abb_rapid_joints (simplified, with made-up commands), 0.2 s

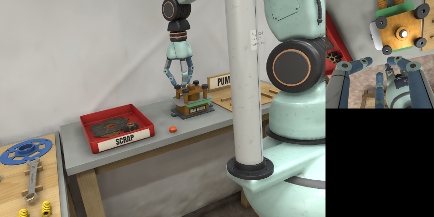R joints -17 8 119 -3 47 153, 367 112 148, -1 0 -100, -69 -72 1, 38, tips 0 -27 147, 24 13 147, -23 14 146. Torso joints 280. Base. Camera -411 515 408, 86 -35 -38, -41 -91 -9
MoveAbsJ [-16.9,7.7,118.9,-3.0,46.6,152.7], v10, fine, tool0;
g_MoveTo 38.5;
Set_thumb [0.0,-27.2,146.5];
Set_index [23.9,13.3,146.7];
Set_middle [-23.5,13.5,146.3];
Set_torso [279.9];
Set_base [0.0,0.0,0.0];

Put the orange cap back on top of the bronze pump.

MoveAbsJ [-21.0,6.8,120.5,-3.2,46.4,136.0], v150, fine, tool0;
Set_thumb [0.0,-27.8,146.3];
Set_index [24.6,13.1,146.4];
Set_middle [-23.6,13.5,146.3];
Set_base [0.0,-0.1,0.0];
